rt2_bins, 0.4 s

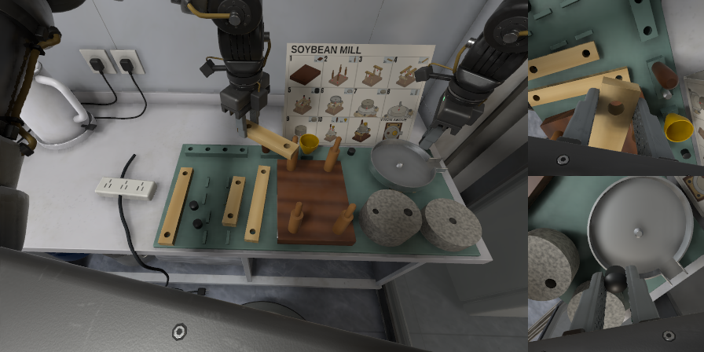R 589 -278 961, 0 1 -100, 94 -34 0, 22. L 537 142 968, 0 0 -100, 92 -40 0, 35. Base. Head 12 55. Camera 121 15 1379, 56 12 -82, 21 -98 0

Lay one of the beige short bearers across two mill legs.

0 128 128 128 128 128 128 255 141 61 140 129 128 216 255 128 128 128 128 128
